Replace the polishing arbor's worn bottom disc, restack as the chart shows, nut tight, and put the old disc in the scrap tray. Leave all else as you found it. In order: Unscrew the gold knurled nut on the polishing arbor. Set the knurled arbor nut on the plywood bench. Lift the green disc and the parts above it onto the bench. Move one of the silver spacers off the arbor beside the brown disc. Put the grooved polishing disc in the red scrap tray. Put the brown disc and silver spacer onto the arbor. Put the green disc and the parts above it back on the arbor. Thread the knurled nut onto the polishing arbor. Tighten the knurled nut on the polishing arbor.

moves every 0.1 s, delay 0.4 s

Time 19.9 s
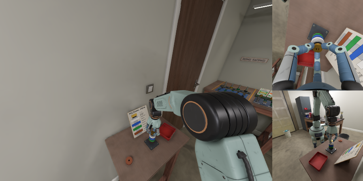C527 R529646363500600500442500581021t500482646i515511646m483508646e542537290

R499500499500447499500m518494491
R499499499500446500500
R500500499500445500500
R500500499500445500500
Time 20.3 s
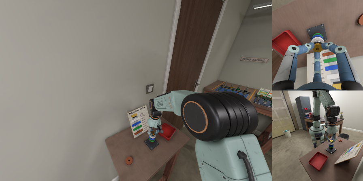C527 R529646363500600500400500502021t500481646i515511646m483508646e542537290

R500499499500446500500
R500500499500446500500
R500500500500449499500
R500500500500468500500t500512494m516494492
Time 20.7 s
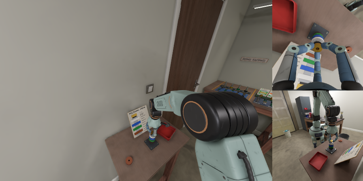C527 R529646363500600500431500428021t500481646i516510646m484508646e542537290

hold
Rt500508496i490492494m511497495
hold
Rt500506498i492494496m508497497
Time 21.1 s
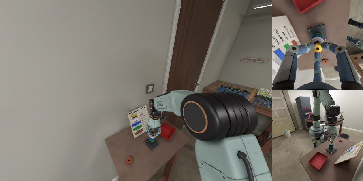C527 R529645363500600500499500400021t500481646i516510647m484508646e542537291

R500500500500502500500t500502499i497498499m503499499
R500500500500505500500t500499500i501500500m499500500
R500500500500512500500t500497500i502501500m497501500
R500500500500521500500t500497500i502502500m497502500
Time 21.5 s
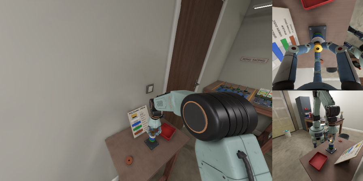C527 R529645363500600500503500400022t500481646i517510646m484509646e542537291

R500500500500535500500
R500500500500548500500i501501500
R500500500500553500500i502500500m499501500
R500500500500554500500t500499500m499501500
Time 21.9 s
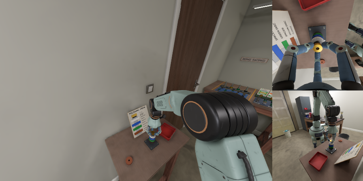C527 R529645363500600500489500401026t500478646i519511647m482510646e542537291

R500500500500554500500m499501500
R500500500500554500500m499501500
R500500500500554500500
R500500500500554501500
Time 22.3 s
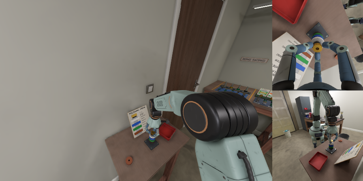C527 R529645363500600500434500425030t500477646i520512647m480511646e542537290

R500500500500554501500
R501500500500555500500
R500500500500554500500
R500500500500554501500
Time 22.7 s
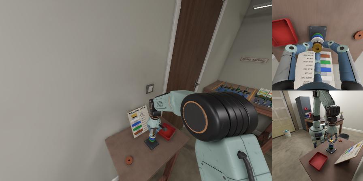C527 R529645363500600500400500498032t500476646i521512647m479512646e542537290

R500500500500554501500
R500500500500554500500
R500500500500553500500
R500500500500554501500
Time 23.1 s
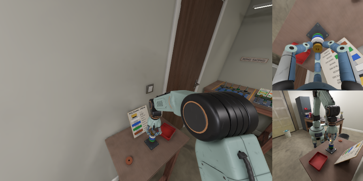C527 R529645363500600500438500579032t500476646i521512647m479512647e542537290

R500500500500555501500
R500500500500554500500
R500500500500553500500
R500500500500553501500
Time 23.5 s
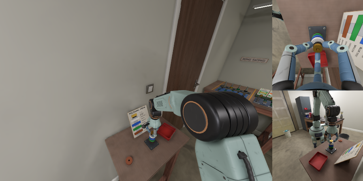C527 R529645363500600500505500600032t500476646i521512647m479512647e542537290

R500500500500554501500
R500500500500554500500
R500500500500554500500
R500500500500554500500
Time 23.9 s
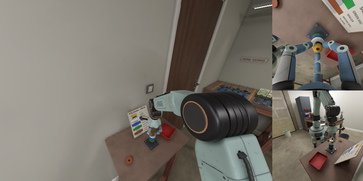C527 R529645363500600500577500563032t500476646i521512647m479512647e542537290

R500500500500554500500
R500500500500553500500
R500500500500553500500
R500500500500551501500
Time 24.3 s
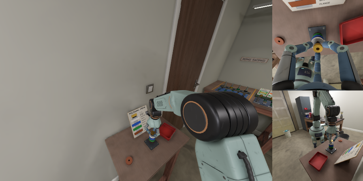C527 R529645363500600500597500476032t500476646i521512647m479512647e542537290

R500500500500532501500
hold
hold
hold
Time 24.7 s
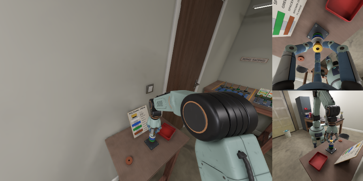C527 R529645363500600500549500413032t500476646i521512647m479512647e542537290

R500500500500498499500t500504500i495497499m504498500
R500500500500495499500
R500500500500488500500t500504500i495497500m504498500
R500500500500478500500i500501500m504497500
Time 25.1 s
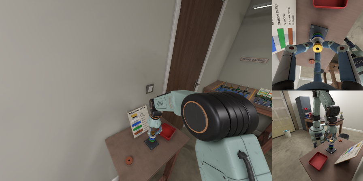C527 R529645363500600500532500405032t500476646i521512647m479512647e542537290

R500500500500464500500t500499500i501500500m504497500
R500500500500452500500t500504498i494496497m506497497
R500500500500448500500t500509496i487492494m511495494
R500500500500447500500t500513494i482489490m517492490
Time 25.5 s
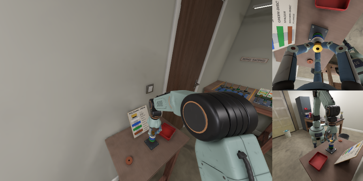C527 R529645363500600500545500411025t500479646i518510647m482510647e542537290

R500499500500446500500t500512495
R500499500500446500500i484489491
R500499500500446500500
R500499501500446500500i485488491m516494491
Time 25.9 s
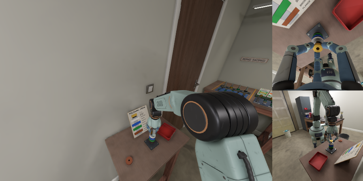C527 R529645363500600500593500463022t500481646i517511646m483508646e542537290

R500499501500446500500m516494492
R499499500500446500500
R499499500500446499500
R499499500500446499500
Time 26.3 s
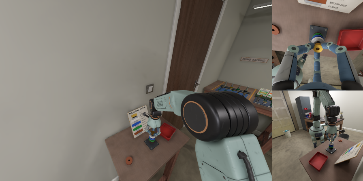C527 R529645363500600500590500543021t500482646i516512646m483507646e542537290

R499499500500446500500i485487491m517495492
R499499500500447500500
R499499500500446500500
R499499500500446500500
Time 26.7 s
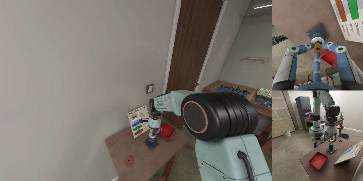C527 R529645363501600500530500595021t500482646i516511646m483507646e542537290

R499499499500446500500
R499499499500445500500
R499499499500445499500
R499499499500446499500
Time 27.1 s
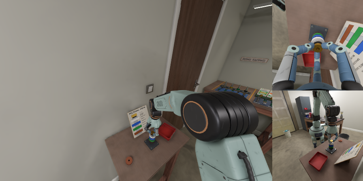C527 R529645363500600500460500592022t500481646i516511646m483507646e542537290

R499499499500446500500
R499499499500446500500
R499498499500446499500
R500498498500446499500m517496492
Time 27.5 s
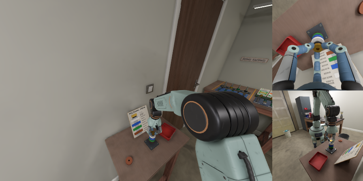C527 R529645363500600500403500522022t500481646i516511646m483507646e542537290

R500498499500447500500
R500498499499446500500
R500498499500445500500
R500498499500450500500
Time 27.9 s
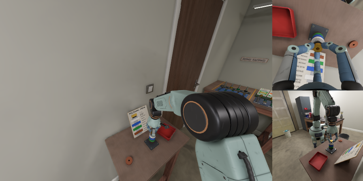C527 R529645363500600500417500444022t500481646i517510646m484507646e542537290

R501497499500469500500i483490491m515494492
hold
R501498499500498500500
hold
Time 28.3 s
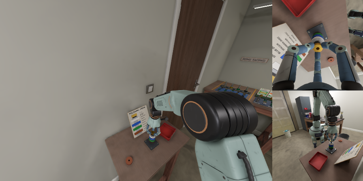C527 R529645363500600500485500401022t500481646i518509646m485509646e542537290

Rm514493492
R500500500500500500500
hold
Ri482491491
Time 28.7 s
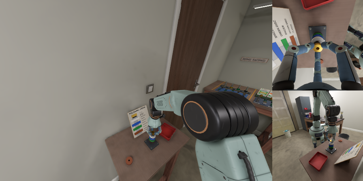C527 R529645363500600500503500400022t500481646i517509646m485509646e542537290

hold
Rt500510496i485493493m512494494
R501498499500502500500t500504498i494497497m505497497
R501498499500505500500t500499500i501500500m499500500
R500498499500511500500t500497500i503501500m498501500
R500498499500519500500t500497500i503502500m498502500
